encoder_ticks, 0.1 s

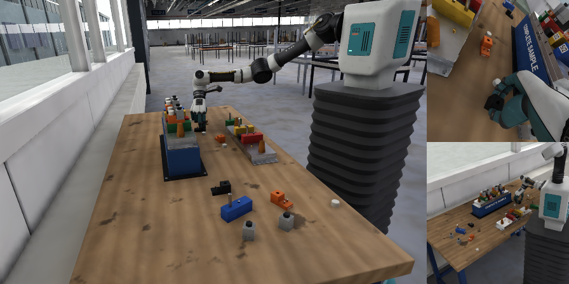R joints 32 47 49 75 -86 -84, 437 -538 906, 0 0 -100, 58 81 0, 23, tips 15 29 124, 23 67 125, 6 67 124, -10 40 63, -21 39 56. Torso joints 448. Base. Camera 1064 566 1327, -49 -79 -37, -84 54 -4
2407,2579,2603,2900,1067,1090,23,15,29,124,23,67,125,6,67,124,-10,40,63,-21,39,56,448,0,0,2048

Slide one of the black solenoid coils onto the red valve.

2376,2600,2665,2923,1078,1147,8,18,51,116,22,54,122,6,55,120,-10,40,60,-20,40,54,448,0,0,2048
